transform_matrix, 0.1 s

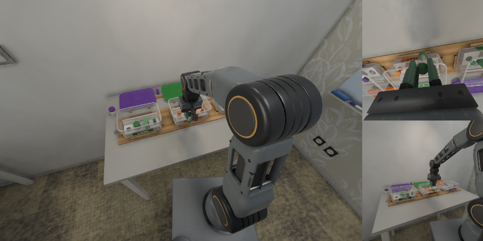R 443 108 143, 0 -1 -100, -26 96 -1, 23. Base. Head -2 52. Camera 15 164 642, 61 -2 -79, -3 -100 0
matrix: -0.965 -0.262 0.002 0.443 -0.262 0.965 -0.005 0.108 -0.001 -0.005 -1.000 0.143; gripper: 0.023
base: 0.000 0.000 0.000
head: -0.035 0.910

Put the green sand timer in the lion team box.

matrix: -0.965 -0.263 0.003 0.443 -0.263 0.965 0.001 0.166 -0.003 0.000 -1.000 0.150; gripper: 0.019
head: -0.037 0.910
